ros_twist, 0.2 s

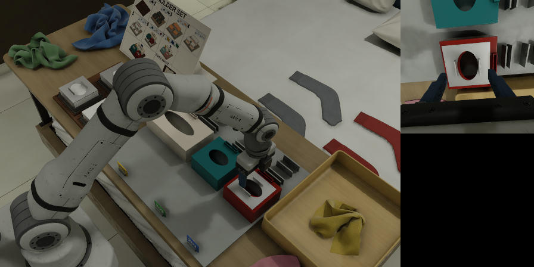R 602 -160 141, 0 0 -100, 100 2 0, 74. Camera 32 -579 1145, 43 49 -76, 76 -66 0

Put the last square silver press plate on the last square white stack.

twist: {linear: {x: 0.003, y: -0.016, z: -0.017}, angular: {x: 0.01, y: 0.00, z: 0.00}}
gripper: {position: 0.074}
